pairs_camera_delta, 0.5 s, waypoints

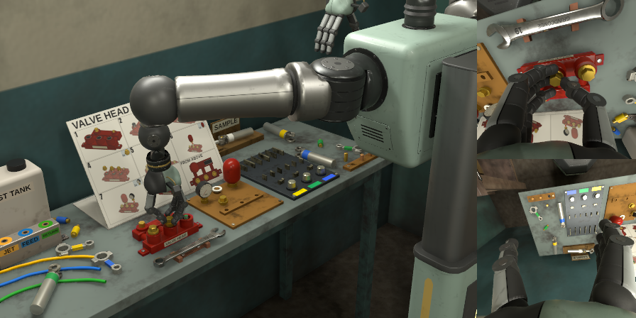R 299 -341 1788, 3 90 43, -77 30 -57, 126, tips 0 -75 145, 23 74 147, 0 74 147, -23 74 147. L -181 148 1572, 9 88 46, -89 28 -36, 13, tips 0 14 145, 23 -6 145, 0 -17 147, -23 -6 145. Base. Camera 873, -3 -90 -43

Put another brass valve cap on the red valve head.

R: position x=+0 y=+0 z=+1 rotation rx=+0.0 ry=+0.0 rz=+0.0 | L: position x=+1 y=+2 z=+4 rotation rx=+1.7 ry=+56.0 rz=+27.0 grip=-13 thumb thumb_x=+0 thumb_y=-10 thumb_z=-4 index index_x=+0 index_y=+0 index_z=+0 middle middle_x=+0 middle_y=+12 middle_z=-4 ring ring_x=+0 ring_y=+0 ring_z=+0 | base forward=+0 left=+0 turn_left=+0.0
